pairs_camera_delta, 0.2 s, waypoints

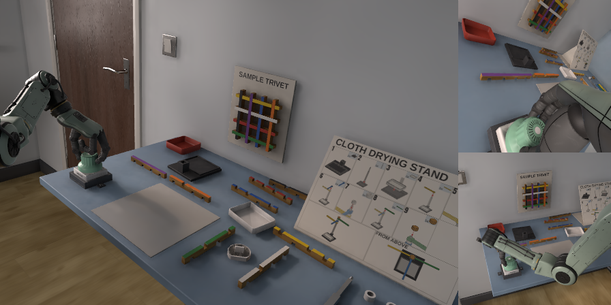R -461 12 1196, -10 91 40, 99 11 -1, 46, tips 20 23 148, 31 88 150, 8 89 150, -13 48 78. Base. Camera 1421, 9 -91 -40

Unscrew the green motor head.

position x=+0 y=+0 z=+0 rotation rx=+1.4 ry=-13.7 rz=-6.0 grip=-16 thumb thumb_x=+3 thumb_y=+32 thumb_z=-8 index index_x=-1 index_y=-15 index_z=-3 middle middle_x=-1 middle_y=-15 middle_z=-4 ring ring_x=+0 ring_y=+0 ring_z=-3
